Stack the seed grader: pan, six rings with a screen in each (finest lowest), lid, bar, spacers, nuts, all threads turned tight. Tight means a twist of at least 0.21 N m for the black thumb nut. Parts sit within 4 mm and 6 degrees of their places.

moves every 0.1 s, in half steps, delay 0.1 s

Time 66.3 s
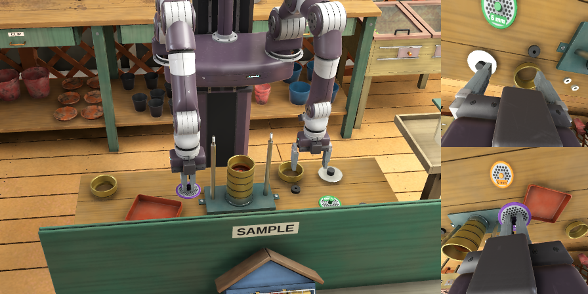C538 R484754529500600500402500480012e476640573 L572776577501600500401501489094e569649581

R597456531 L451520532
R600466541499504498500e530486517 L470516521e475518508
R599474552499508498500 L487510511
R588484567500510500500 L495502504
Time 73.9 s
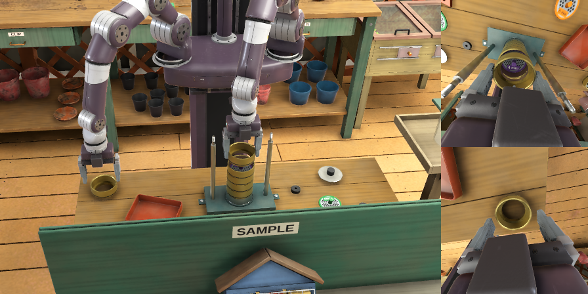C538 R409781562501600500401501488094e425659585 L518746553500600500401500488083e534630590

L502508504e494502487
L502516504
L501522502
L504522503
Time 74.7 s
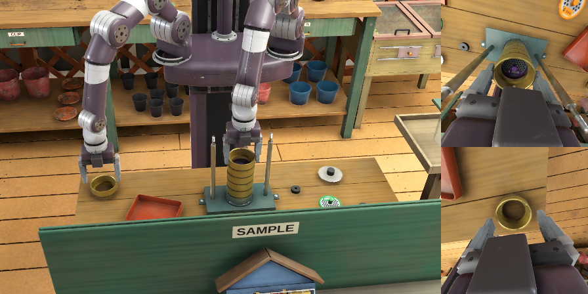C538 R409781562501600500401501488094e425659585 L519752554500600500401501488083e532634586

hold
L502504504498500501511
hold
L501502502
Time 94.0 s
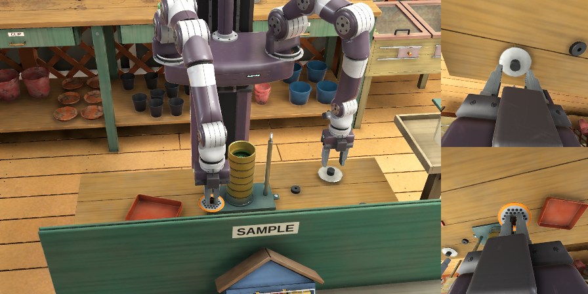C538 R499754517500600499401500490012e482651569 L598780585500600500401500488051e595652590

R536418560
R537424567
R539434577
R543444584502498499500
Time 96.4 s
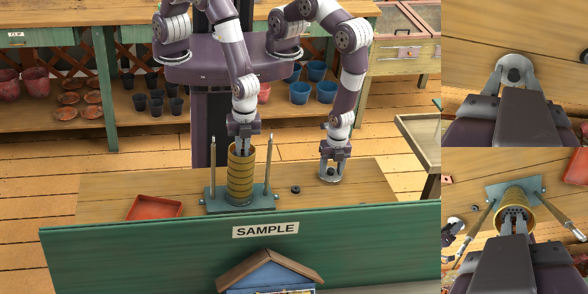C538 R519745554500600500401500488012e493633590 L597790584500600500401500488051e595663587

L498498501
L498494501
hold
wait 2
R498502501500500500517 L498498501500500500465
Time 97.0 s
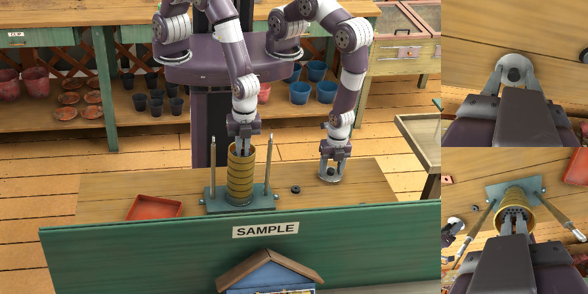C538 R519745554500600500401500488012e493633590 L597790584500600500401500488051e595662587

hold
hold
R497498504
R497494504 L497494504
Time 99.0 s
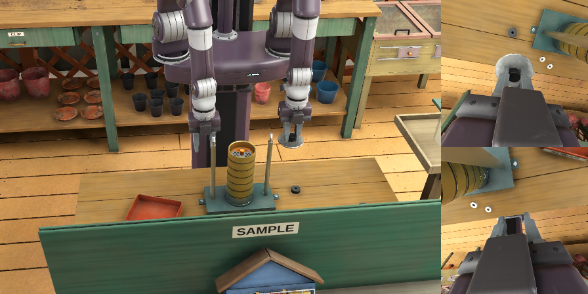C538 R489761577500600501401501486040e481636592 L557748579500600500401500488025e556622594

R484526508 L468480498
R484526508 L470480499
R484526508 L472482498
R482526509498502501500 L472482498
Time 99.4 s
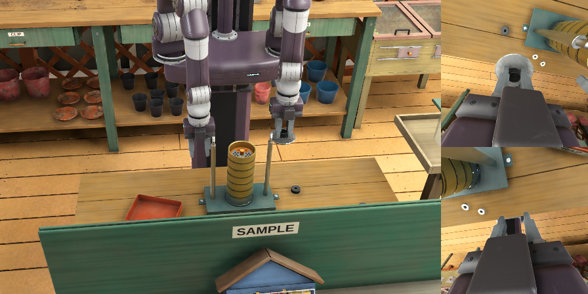C538 R485767578500600501401501487040e480641590 L551744578500600500401500487025e552619597

R482528509e489526496 L459474493
R480532510500502500500 L435458489
R483528510 L415450481
R489512505 L407450467499500503500
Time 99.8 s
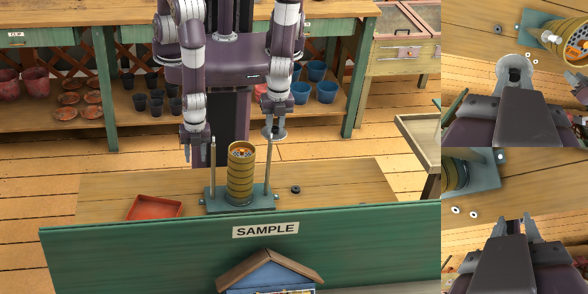C538 R481774580500600500401500488040e477647589 L540738576501600500401500488025e545616604

L414464450
L427478431
L441490420
L460498422
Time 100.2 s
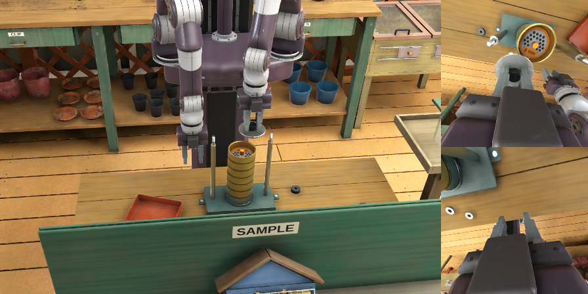C538 R480775580500600500401500488040e477648590 L523731564500600500401500488025e538618600

R501500502 L477502442
L490502469
L497500490
hold
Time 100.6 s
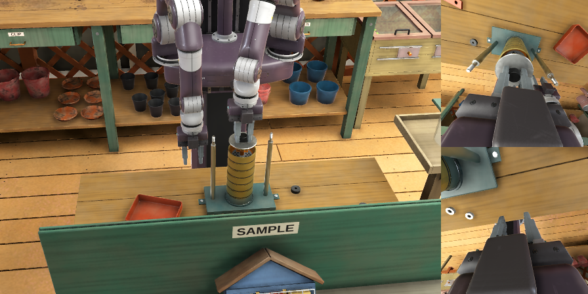C538 R480775580500600500401500488040e477648590 L519732553499600500401499488025e536622596

hold
hold
hold
hold
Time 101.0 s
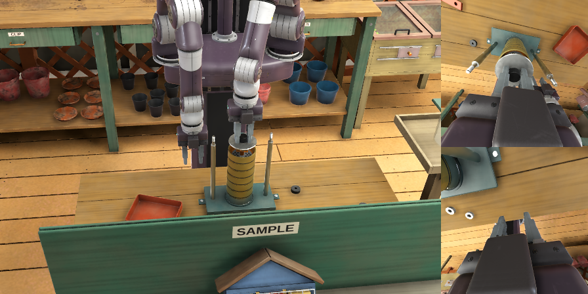C538 R481775580500600500401500488040e477648590 L519732553499600499401499488025e536622596

R501498502
R503498501 L502498504
hold
hold
hold
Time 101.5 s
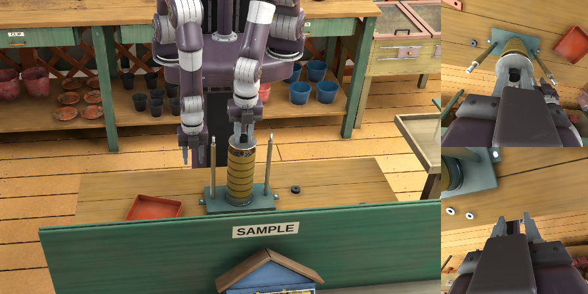C538 R481775580500600500401500488040e477648590 L519732553499600499401499488025e536622596

L499508503
L496518502
L496524502
L498524501
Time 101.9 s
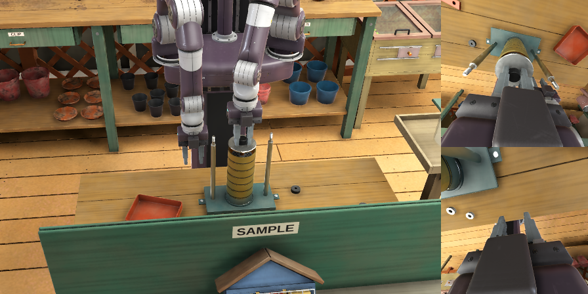C538 R481775580500600500401500488040e477648590 L518736553499600500401499487025e535624594

L501520502
L501512502
L502506504
hold
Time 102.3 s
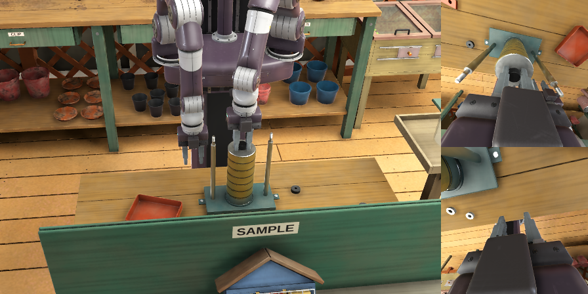C538 R481775580500600500401500488040e477648590 L518739553500600499401499487025e535626593

hold
L501498502
L500498504500500500517
hold
hold
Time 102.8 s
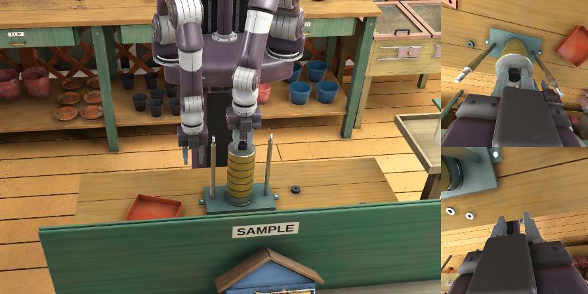C538 R481775580500600500401500488040e477648590 L518739553500600500401500488042e535625593

hold
L501494502
L501478502
L503462501500502500500
L512452492500510500500
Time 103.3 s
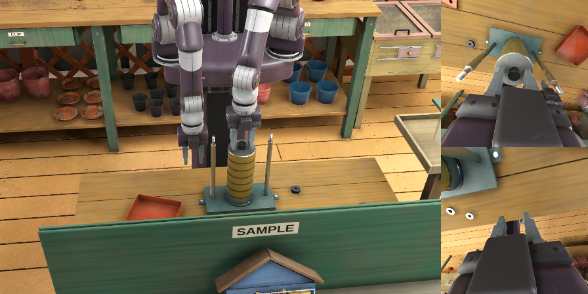C538 R481775580500600500401500488040e477648590 L518736553500600499401500488042e536623595

L524452482500518500500
L541468469500528500500
L551490464500536500500
L560504464499538498500
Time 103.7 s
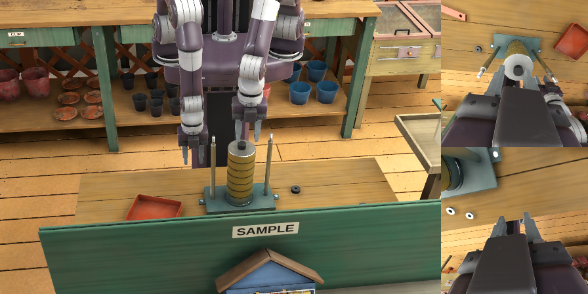C538 R481775580500600500401500488040e477648590 L525728548499600500400499504042e541621594

L566512471499538498500
L569520478499540498500
L571528481499540498500
L569536482499540498500
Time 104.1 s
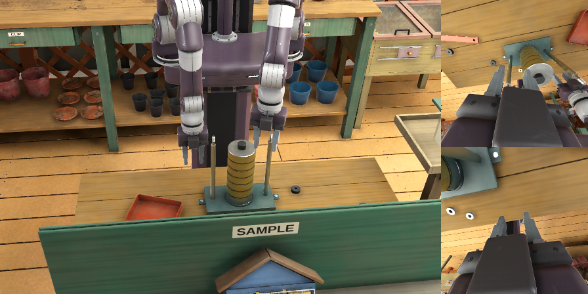C538 R481775580500600500401500488040e477648590 L538732542499600500405499532042e548625589

L568542485499540498500
L567544488499540498500
L565546488497538499500
L565548491497538499500
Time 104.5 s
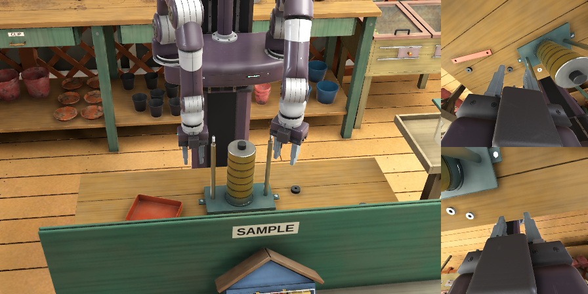C538 R481775580500600500401500488040e477648590 L553741539499600500419499558042e555631583

L565548493499540498500
L565548493499540498500
L565548491499540498500
L565548491499540498500
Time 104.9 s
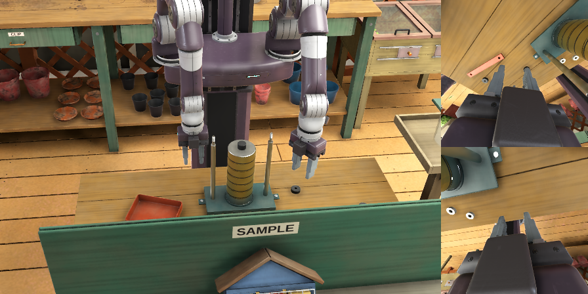C538 R481775580500600500401500488040e477648590 L566751536499600500439499579042e564639578

L565548491497540499500
L565548493497540499500
L564550494498540496500
L563550492498538496500
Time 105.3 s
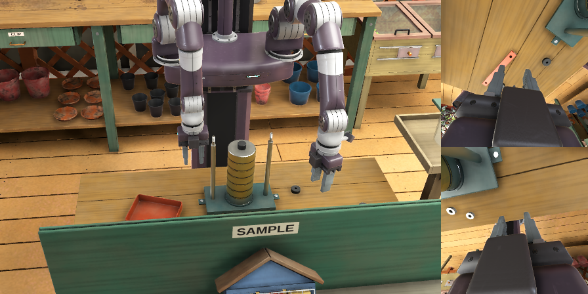C538 R481775580500600500401500488040e477648590 L580762534499600500464499593042e573649575

L563550492499540498500
L565550491499540498500
L563550492499538498500
L559548494497536499500
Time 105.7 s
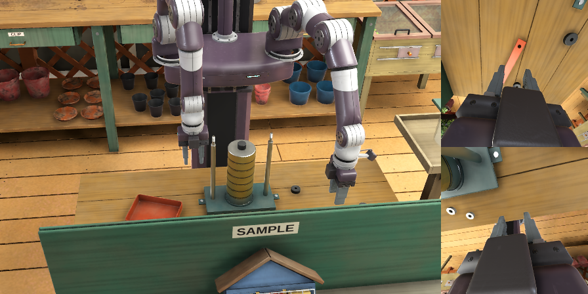C538 R481775580500600500401500488040e477648590 L594773532499600500493499600042e581661573

L550542494497532499500
L531526496499520498500
L513512500499508498500
hold
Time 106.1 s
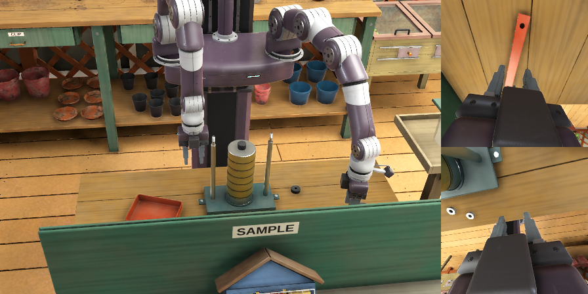C538 R481775580500600500401500488040e477648590 L603780531499600500511500599042e586669573

L498498501
hold
hold
hold
hold
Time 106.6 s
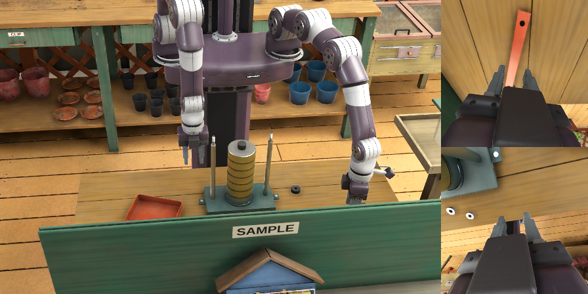C538 R481775580500600500401500488040e477648590 L603781531499600500511500599042e586669573

L496498502
hold
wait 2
L496514500500502500500
L493532499
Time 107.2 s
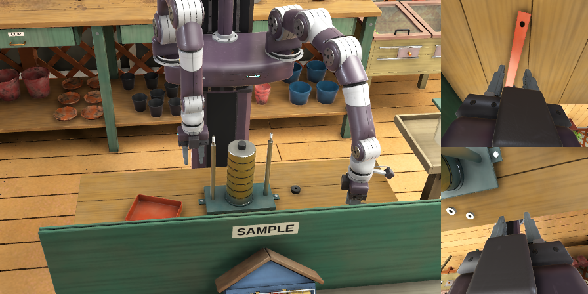C538 R481775580500600500401500488040e477648590 L603781531499600500512500599042e586670573

L493546499
L497548499
L498540501
L499526503
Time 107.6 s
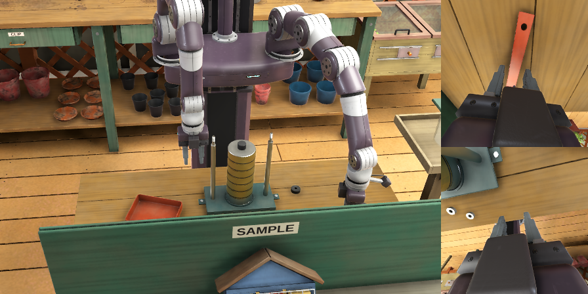C538 R481775580500600500401500488040e477648590 L602791531499600500512500599042e586680572

L499510503
L499502503
hold
hold
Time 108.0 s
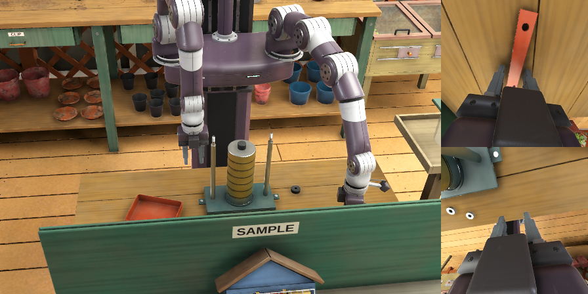C538 R481775580500600500401500488040e477648590 L602793531499600500512500599042e585681572

L499502503500500500471
hold
hold
hold
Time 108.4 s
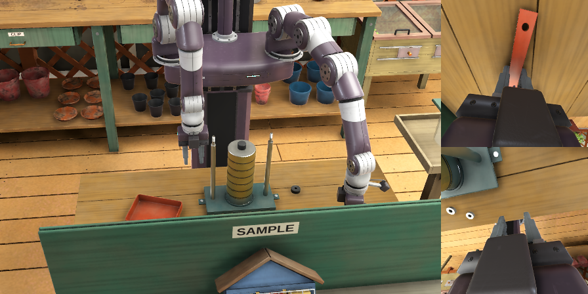C538 R481775580500600500401500488040e477648590 L602793531500600501512499599023e585681572

L499492498
L500476500
L494450501
L483426506
L463414507500496500500
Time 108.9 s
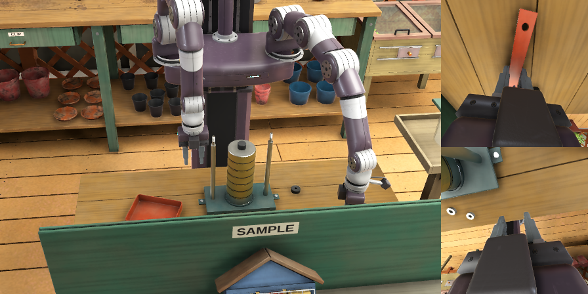C538 R481775580500600500401500488040e477648590 L601787531500600500512500599023e585672572

L440416509500494500500
L425422510500494500500
L417428511501492502500
L412432511501492502500
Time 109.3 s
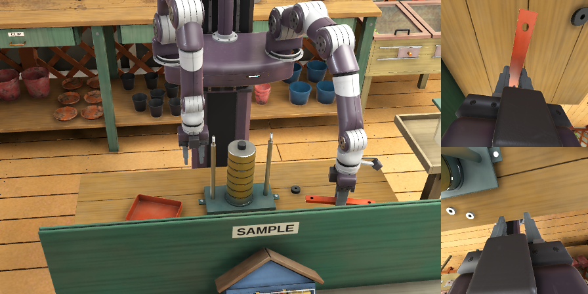C538 R481775580500600500401500488040e477648590 L589770532500600499508501600023e576655574

L410434512503492501500
L408434511503492501500
L408436511501492502500
L410436512501492502500
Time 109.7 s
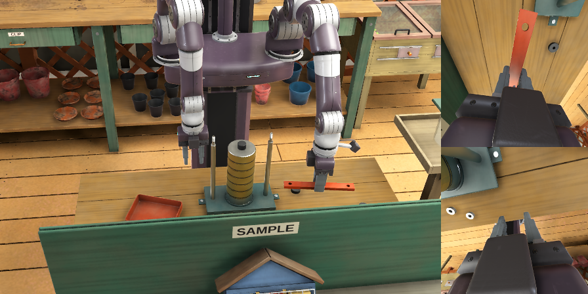C538 R481775580500600500401500488040e477648590 L570757534500600499502501600023e563642577

L410436512501492502500
L410434510501492502500
L411434509501492502500
L411432509501492502500
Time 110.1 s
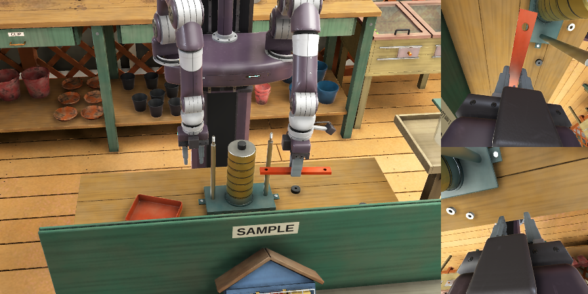C538 R481775580500600500401500488040e477648590 L552743536500600499496501600023e553632583

L413430509501494502500
L415430508501494502500
L413432509501494502500
L419438508501494502500
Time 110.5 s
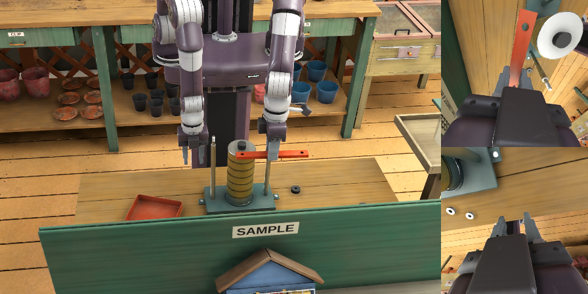C538 R481775580500600500401500488040e477648590 L534730537500600499491501600023e544625590

L432448506500494500500
L452464506
L475480503
L492492502501500502500
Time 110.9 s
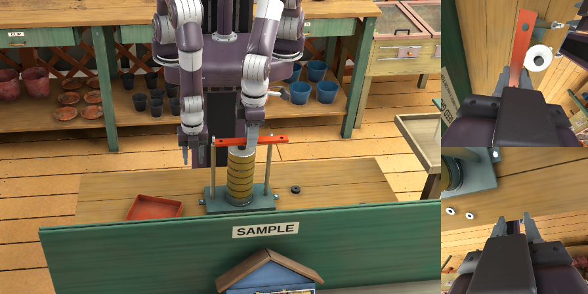C538 R481775580500600500401500488040e477648590 L522721538500600499488501599023e539623593

hold
hold
hold
L499496503
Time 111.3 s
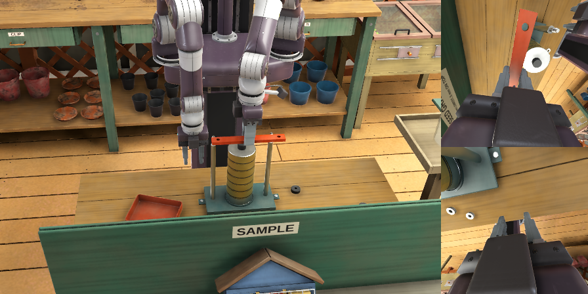C538 R481775580500600500401500488040e477648590 L521720538499600499488500599023e539623593

hold
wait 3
L504498503
hold
L502498504
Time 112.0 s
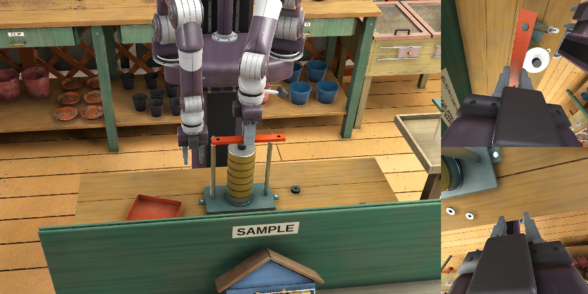C538 R481775580500600500401500488040e477648590 L521720538499600499488500599023e539623593

hold
hold
L497500517
L493502532
L490502545
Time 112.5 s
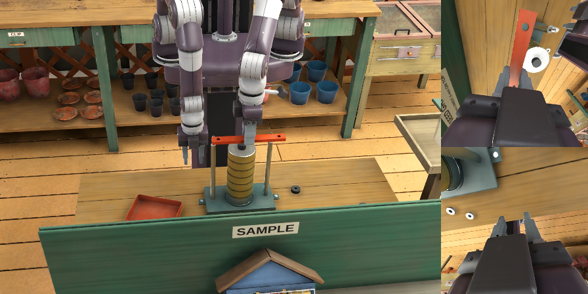C538 R481775580500600500401500488040e477648590 L521721540499600499488501599023e539622594

R502498504 L488506554
L488512557
L489518552
L494522534
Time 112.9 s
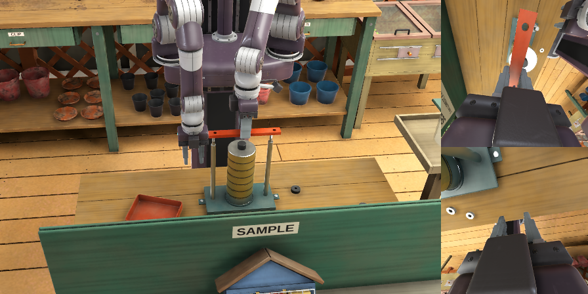C538 R481775580500600500401500488040e477648590 L518723550500600499488501599023e538619599

L497528517502498499500
L498528505
L501524502500500500500
L501512502
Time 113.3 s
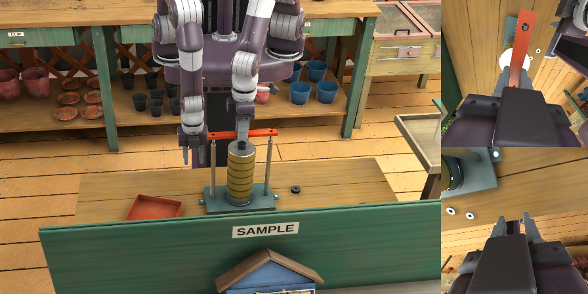C538 R481775580500600500401500488040e477648590 L518729553500600500487500599023e536621597

hold
hold
hold
L501500502
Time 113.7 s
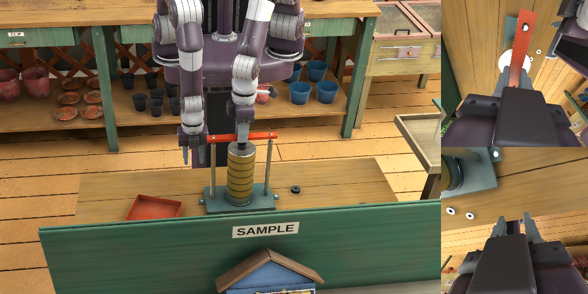C538 R481775580500600500401500488040e477648590 L518730553500600500487500599023e536621597

L503506501
L503512501
L501516502
L502520504
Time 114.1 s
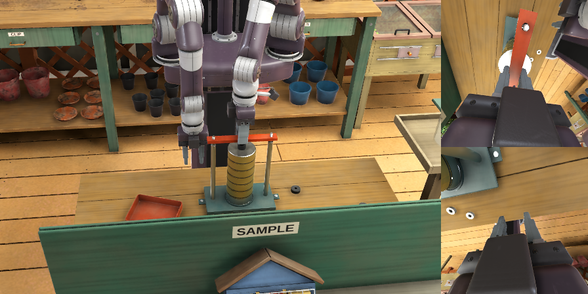C538 R481775580500600500401500488040e477648590 L518732553498600499488500599024e536622596

L502522504
L501518502
hold
hold
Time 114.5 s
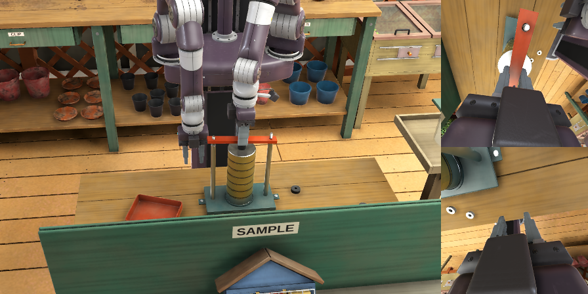C538 R481775580500600500401500488040e477648590 L518733553499600499487501599023e536623596

L501510502501498497500
L502502499
hold
hold
L501502502499500498500
